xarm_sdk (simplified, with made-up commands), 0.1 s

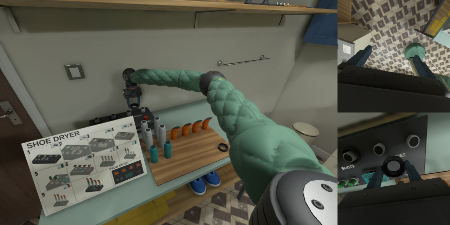R 969 -358 159, -1 0 -100, -17 -99 0, 56. L 528 694 539, 0 0 -100, 0 -100 0, 110. Base. Head -35 33. Camera 135 -49 659, 68 -49 -54, -58 -81 1
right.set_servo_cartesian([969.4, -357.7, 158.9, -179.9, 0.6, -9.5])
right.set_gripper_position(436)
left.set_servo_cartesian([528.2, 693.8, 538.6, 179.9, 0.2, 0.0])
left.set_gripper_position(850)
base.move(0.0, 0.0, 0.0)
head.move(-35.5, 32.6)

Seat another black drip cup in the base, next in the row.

right.set_servo_cartesian([1002.9, -333.9, 147.3, -179.8, -0.1, -9.5])
right.set_gripper_position(357)
left.set_servo_cartesian([528.0, 693.7, 538.4, 179.9, 0.2, 0.0])
base.move(0.1, 0.0, 0.0)
head.move(-35.4, 32.6)
